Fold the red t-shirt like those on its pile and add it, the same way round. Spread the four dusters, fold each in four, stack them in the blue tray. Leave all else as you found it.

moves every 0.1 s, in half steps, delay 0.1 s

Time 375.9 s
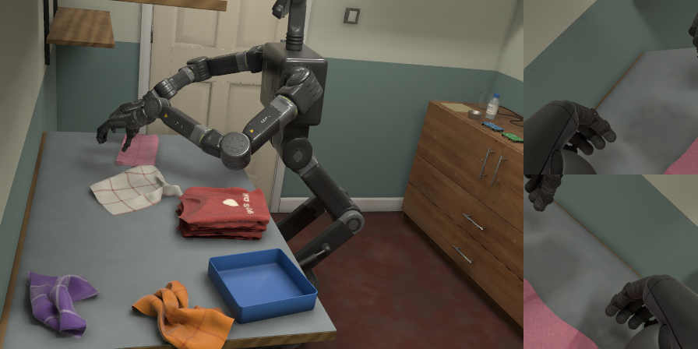C524 R394691740475596489412473461060t515509625i521584625m504584625r488585622l473587610e452644830 L397684691474596505595527482060t515491624i521416626m504416625r488415622l473413609e502661649

R482494515 L512490507499508497500
R485494514 L511492509499508497500
R488496512 L511492509499510497500
R489496510 L509492508499510497500
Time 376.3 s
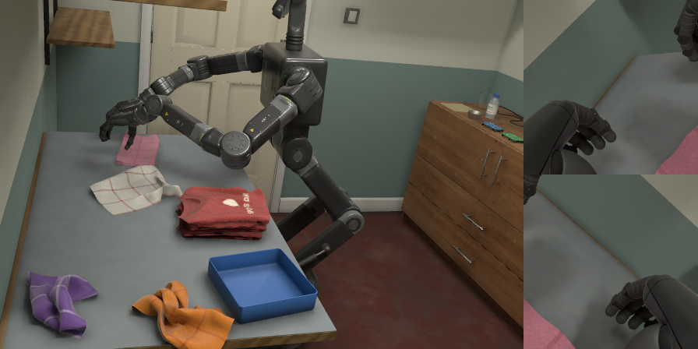C524 R390690743475596489412473461060t515509625i521584625m504584625r488585622l473587610e452643832 L400683692476597506594524476060t515491624i521416626m504416625r488415622l473413609e502659647

R493494508500496500500 L511492509499510497500
R498492503500492500500e499486506 L511494509499510497500
R501490503500490500500e498484508 L511494509499510497500
R501488503500492500500 L509494508499508497500
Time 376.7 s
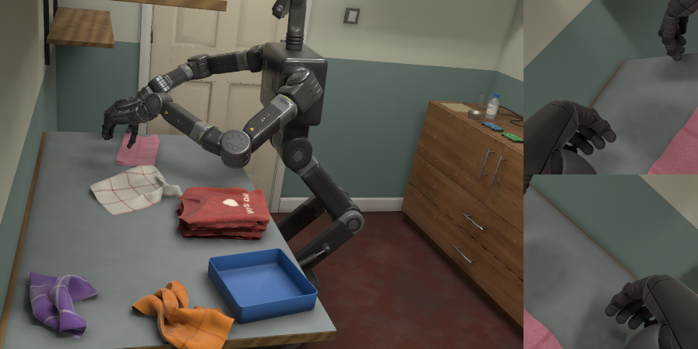C524 R388690744475596488414473458060t515509625i521584625m504584625r488585622l473587610e452641833 L402682694479597507592522469060t515491624i521416626m504416625r488415622l473413609e501658647

R502490501500492500500 L509496508501508498500
R500488500500492500500 L509494508500508500500
R500488500500492500500 L510494506500508500500
R501486503500494500500 L510496506498506499500
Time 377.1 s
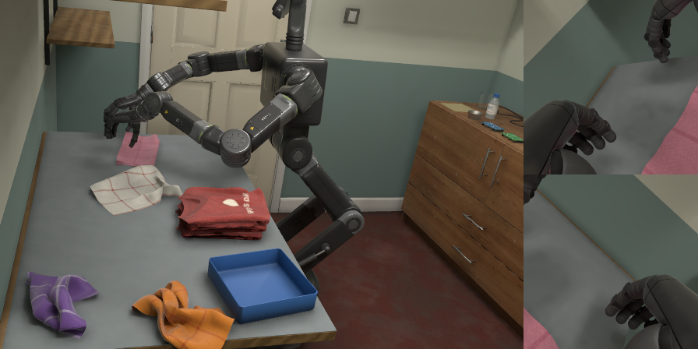C524 R388688744476596487416473453060t515509625i521584625m504584625r488585622l473587610e452639834 L403681696480598508591521463060t515491624i521416626m504416625r488415622l473413609e501658646

R502486501500494500500 L509498505499506497500
R503486499499494502500 L508498507
hold
L503498502500502500500
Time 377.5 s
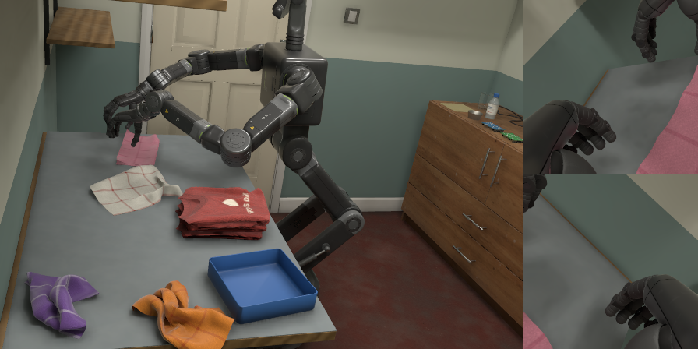C524 R388686744476596486418472450060t515509625i521584625m504584625r488585622l473587610e452638835 L405681697482598508590520460060t515491624i521416626m504416625r488415622l473413609e501657646

hold
hold
hold
hold
R504494505501492498500t500506500i500495500m500494500r500494500l500496500 L508494510498506499500t500495500i500504500m500505500r500505500l500504500
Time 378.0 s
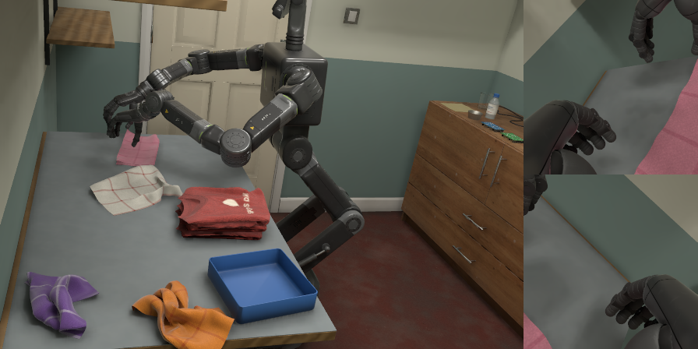C524 R388686744476596485418472450060t515509625i521584625m504584625r488585622l473587610e452638835 L405681697482598508589520459060t515491624i521416626m504416625r488415622l473413609e501657646

R507492509504484498500t500511500i500489500m500489500r500489500l500490500 L516494521498514499500
R506488513504478498500t500505500i500497500m500499500r500494500l500494499 L521492531498518496500t500495500i500504500m500505500r500505500l500504500
R509488512504476498500t500500499i500499500m500499500r500499500l500502499 L525494533498520496500t500496500i500505500m500504500r500504500l500503500
R509486512502474497500t500503500i500497500m500497500r500497500l500499500 L524492538498524496500t500499500i500501500m500501500l500504500
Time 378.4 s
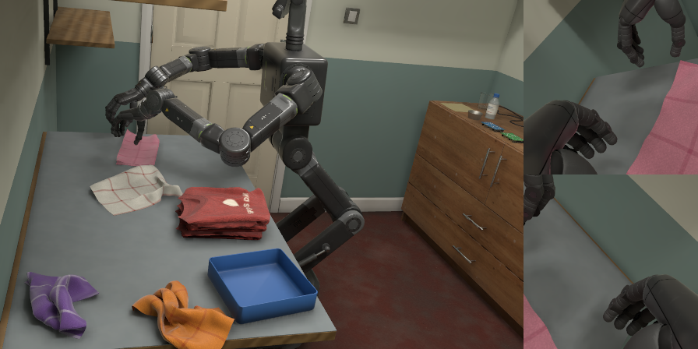C524 R389684746480597485425475438048t515516624i521578626m504579625r488577622l473580609e452634838 L408680702485598509585518450050t515486624i521421626m504421625r488421622l473418610e500656646

R510486511502472497500t500506499m500496499l500496500 L524494538498526496500t500494499i500503499m500502499
R510488511504468498500t501514498i500492499m500495499 L525492540496528495500t500499500i500502500m500501500l500500499
R512490512505468496500t500502500i500498500m500498500r500499500e498466508 L526494543496528495500t500496500i500504500m500502500l500501500
R512488512505468496500t500503500i500497499m500498500 L525494545496528495500t501490499i500507500m500504500e482488510
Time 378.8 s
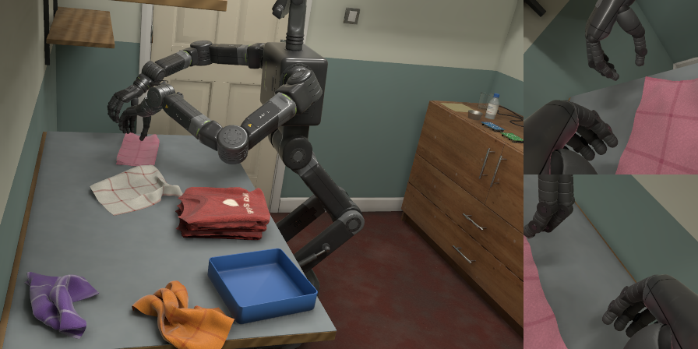C524 R391682748486598484440478423032t516525623i521571625m504574625r488574622l473576609e452628841 L413679710489599508574514434044t515483624i521424625m504423625r488423622l473421609e498655648

R513488510505466496500t499495501i500502500 L525494545496530495500t500501500i500499500m500501500l500501500
R514492508505464496500 L525494545496530495500t500503500m500499500
R513494505505464496500 L524498547496530495500i500496500
R514496504504464498500 L524498547496532495500
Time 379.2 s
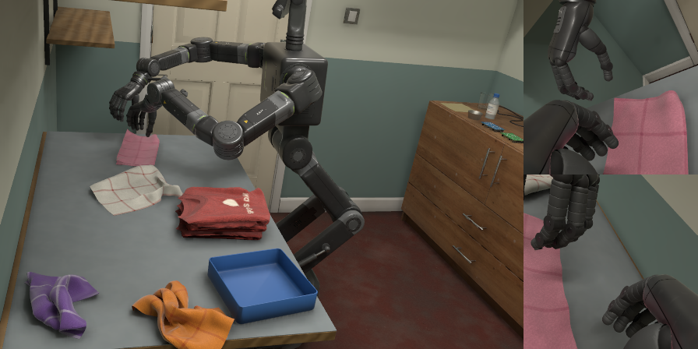C524 R394681750493599484459483410037t515521624i521573625m504573625r488574622l473576609e452627841 L418679719494600507559509420043t515482624i521424625m504424625r488423622l473422609e494653651

R515496502503464499500 L522498545498532496500
R515498502504464500500 L521498543497532498500
R514496499505466499500 L519498542494532499500
R515498498505468499500 L519500539494532499500
